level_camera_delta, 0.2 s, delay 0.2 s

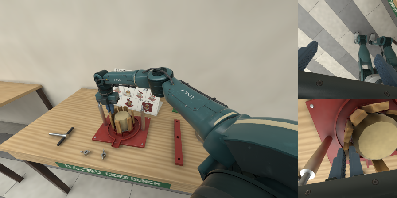R -220 410 483, -1 100 0, 99 1 -16, 9. L -459 159 -3, 1 100 0, 89 -1 45, 110. Base. Head -35 34. Camera 550, 0 56 83, 100 0 0

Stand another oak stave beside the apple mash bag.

R500506500500500500491 L500500500 B500500500
